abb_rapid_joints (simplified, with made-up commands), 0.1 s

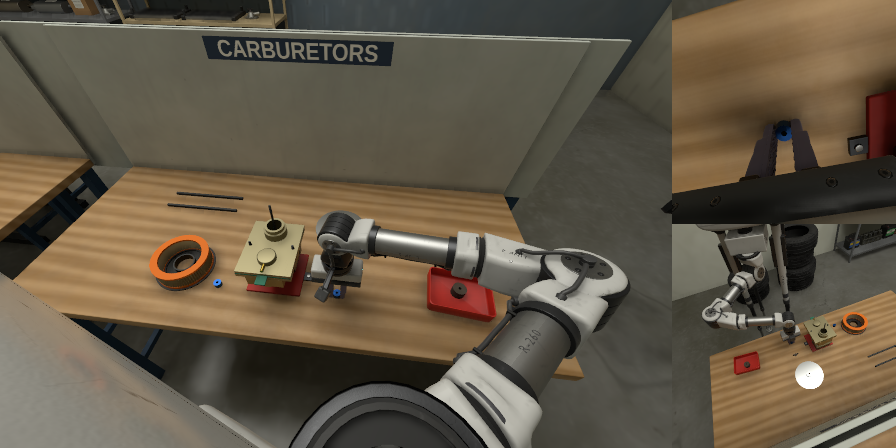R joints 34 87 -104 128 -101 80 -103, 557 184 15, 0 1 -100, -32 95 1, 17. Torso joints 648. Base. Head 26 47. Camera 242 35 640, 61 30 -73, 44 -90 0
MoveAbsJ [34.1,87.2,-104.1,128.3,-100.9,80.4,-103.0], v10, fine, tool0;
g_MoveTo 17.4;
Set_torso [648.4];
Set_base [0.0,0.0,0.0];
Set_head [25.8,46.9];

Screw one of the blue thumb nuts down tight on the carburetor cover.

MoveAbsJ [34.2,88.4,-102.5,128.9,-99.0,81.0,-104.9], v80, fine, tool0;
g_MoveTo 0.5;
Set_base [0.0,-0.1,0.0];
Set_head [25.9,46.9];
